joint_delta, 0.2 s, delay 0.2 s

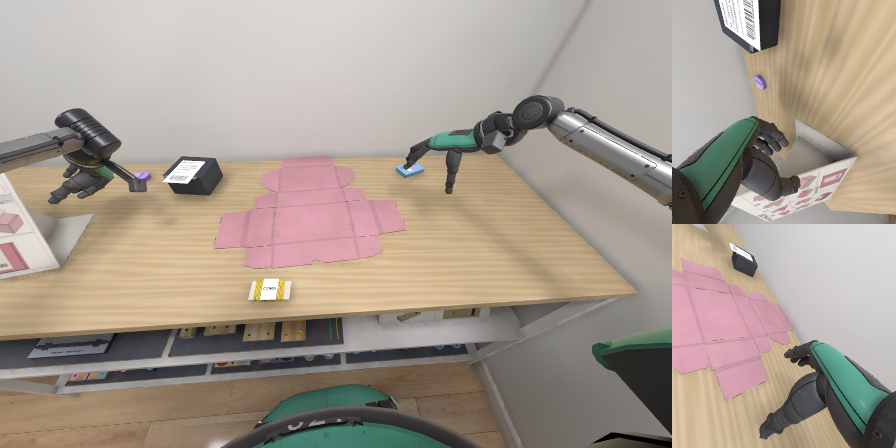R joints 55 72 -45 100 92 -56 -17, 536 -306 159, 9 7 -99, 80 59 11, 96, tips 15 -12 123, 21 106 124, 4 106 125, -13 107 122, -28 104 102. L joints 96 50 -103 68 44 -80 -2, 588 523 147, -31 84 -45, -88 -8 46, 47, tips 15 -15 125, 21 -77 125, 4 -78 125, -13 -78 122, -27 -81 109. Torso joints 284. Base. Head -8 43. Camera 118 -12 487, 66 -11 -74, -14 -99 1

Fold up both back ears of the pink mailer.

R490357536444463464425500 L501500500500500499499501t500500500i500500500m500500500r500501500 B500500500 E500500
